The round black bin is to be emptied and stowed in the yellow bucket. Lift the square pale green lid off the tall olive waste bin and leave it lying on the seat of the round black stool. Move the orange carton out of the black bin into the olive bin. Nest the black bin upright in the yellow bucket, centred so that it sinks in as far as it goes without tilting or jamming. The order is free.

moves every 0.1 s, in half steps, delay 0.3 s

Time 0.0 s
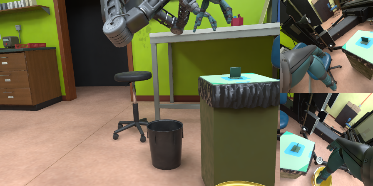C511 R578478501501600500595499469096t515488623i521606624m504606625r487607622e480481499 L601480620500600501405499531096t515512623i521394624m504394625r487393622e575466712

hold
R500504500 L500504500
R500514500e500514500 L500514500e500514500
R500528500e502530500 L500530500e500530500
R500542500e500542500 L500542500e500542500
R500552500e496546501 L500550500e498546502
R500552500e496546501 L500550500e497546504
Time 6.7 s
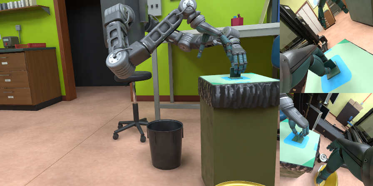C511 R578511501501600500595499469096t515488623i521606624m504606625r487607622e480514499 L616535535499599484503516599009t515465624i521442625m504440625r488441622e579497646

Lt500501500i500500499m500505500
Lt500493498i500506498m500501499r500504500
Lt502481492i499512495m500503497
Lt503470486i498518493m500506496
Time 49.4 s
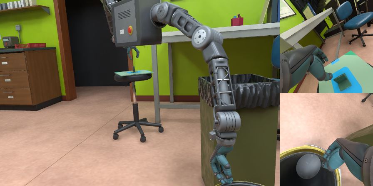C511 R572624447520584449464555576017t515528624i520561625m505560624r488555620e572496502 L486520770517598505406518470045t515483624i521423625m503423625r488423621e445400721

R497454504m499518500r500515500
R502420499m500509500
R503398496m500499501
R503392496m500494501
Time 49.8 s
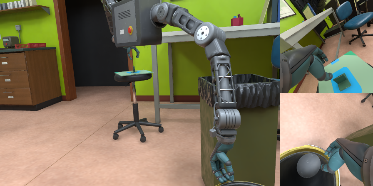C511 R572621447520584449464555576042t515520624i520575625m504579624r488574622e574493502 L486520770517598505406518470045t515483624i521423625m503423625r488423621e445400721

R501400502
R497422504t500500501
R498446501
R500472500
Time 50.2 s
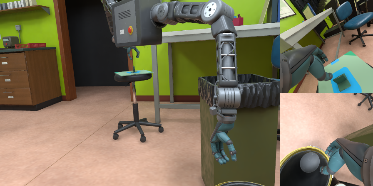C511 R572600447521583449464555575051t515514624i520579625m504581625r488580621e581472498 L487520770518598505406518470045t515483624i521423625m503423625r488423621e445400721

hold
hold
R498502501
hold
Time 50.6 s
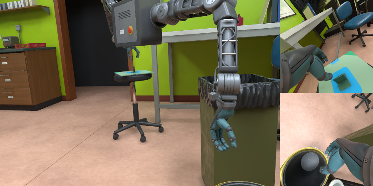C511 R572590447521584449464555576050t515514625i520579625m504579625r488580621e583459499 L486520770517598505406518470045t515483624i521423625m503423625r488423621e445400721

hold
hold
hold
hold
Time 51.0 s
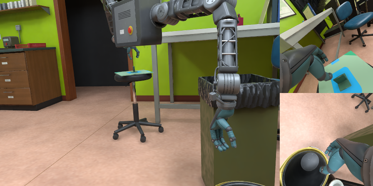C511 R572590447520584449464555576050t515514625i520579625m504579625r488580621e583459499 L486520770517598505406518470045t515483624i521423625m503423625r488423621e445400721

hold
hold
hold
hold
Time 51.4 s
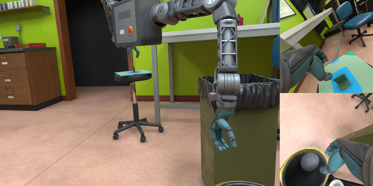C511 R572590447520584449464555576050t515514625i520579625m504579625r488580621e583459499 L486520770517598505406518470045t515483624i521423625m503423625r488423621e445400721

hold
hold
hold
hold
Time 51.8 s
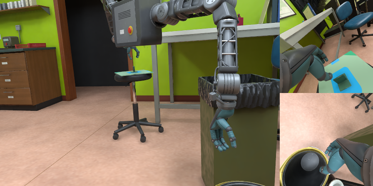C511 R572590447520584449464555576050t515514625i520579625m504579625r488580621e583459499 L486520770517598505406518470045t515483624i521423625m503423625r488423621e445400721

done
